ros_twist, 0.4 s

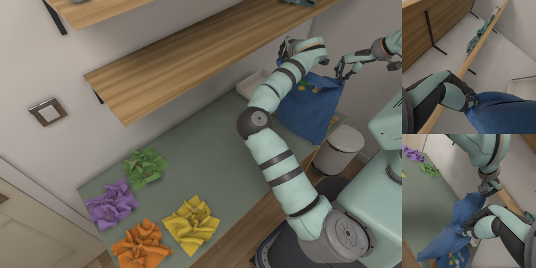R 328 -211 1210, 0 0 -100, 98 20 0, 0, tips 11 39 105, 19 47 106, 4 49 105. L 546 -177 1211, 43 -15 -89, -72 54 -44, 0, tips 13 -31 104, 18 -41 105, 3 -39 105. Base. Camera 127 509 1720, 52 -35 -78, -63 -78 -7

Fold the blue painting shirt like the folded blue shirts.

right_twist: {linear: {x: 0.003, y: 0.002, z: -0.014}, angular: {x: 0.01, y: -0.02, z: 0.00}}
right_gripper: {position: 0.000}
right_thumb: {thumb_x: 0.000, thumb_y: 0.000, thumb_z: 0.000}
right_index: {index_x: 0.000, index_y: 0.000, index_z: 0.000}
right_middle: {middle_x: 0.000, middle_y: 0.000, middle_z: 0.000}
left_twist: {linear: {x: 0.006, y: -0.003, z: -0.014}, angular: {x: 0.00, y: 0.00, z: 0.00}}
left_gripper: {position: 0.000}
left_thumb: {thumb_x: 0.000, thumb_y: 0.000, thumb_z: 0.000}
left_index: {index_x: 0.000, index_y: 0.000, index_z: 0.000}
left_middle: {middle_x: 0.000, middle_y: 0.000, middle_z: 0.000}
cmd_vel: {linear: {x: 0.000, y: 0.000}, angular: {z: 0.000}}
